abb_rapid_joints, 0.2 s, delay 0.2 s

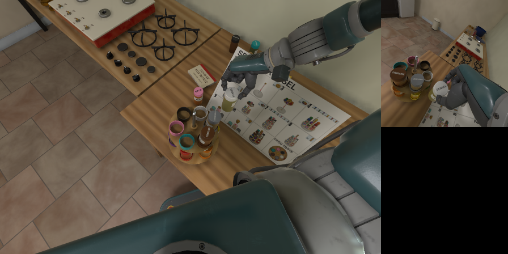R joints -21 135 -20 129 -144 -15 -109, 374 -240 287, -12 15 -98, 79 62 0, 22, tips 16 21 124, 16 71 125, 7 45 62, -10 43 56, -22 41 51. Torso joints 814. Base. Head -17 66. Camera 109 -23 732, 39 -12 -91, -30 -95 0
MoveAbsJ [-21.4,135.0,-19.6,128.8,-144.1,-14.5,-109.0], vmax, fine, tool0;
g_MoveTo 22.1;
Set_thumb [15.9,21.0,124.3];
Set_index [15.8,71.3,125.3];
Set_middle [6.5,44.9,62.5];
Set_ring [-10.2,42.8,56.3];
Set_little [-21.6,41.3,50.9];
Set_torso [813.6];
Set_base [0.0,0.0,0.0];
Set_head [-17.3,65.8];

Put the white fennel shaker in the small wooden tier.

MoveAbsJ [-33.1,142.9,-4.6,124.5,-146.9,-20.5,-108.8], vmax, fine, tool0;
g_MoveTo 6.8;
Set_thumb [17.9,39.9,119.3];
Set_index [17.3,54.3,121.3];
Set_middle [6.5,45.0,62.5];
Set_ring [-10.6,42.3,55.7];
Set_little [-21.1,40.9,51.0];
Set_base [-0.1,0.0,0.0];
Set_head [-17.1,65.8];
